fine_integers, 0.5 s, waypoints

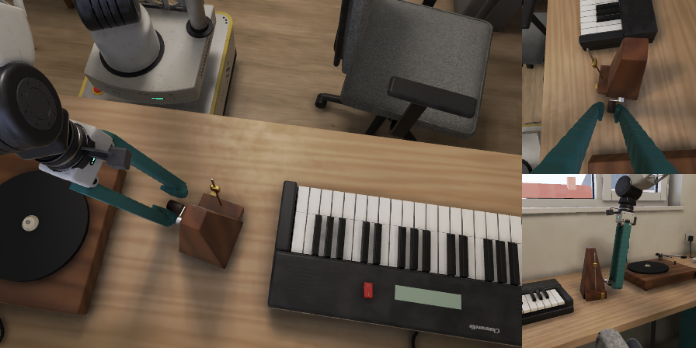R 615 316 53, -7 21 -98, 97 -20 -11, 30. Camera 805 534 827, -34 -5 -94, -15 99 0
61459,31618,5251,-22782,-18427,-1166,2963

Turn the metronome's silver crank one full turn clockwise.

61414,31649,5713,-23720,-19576,-3217,2954
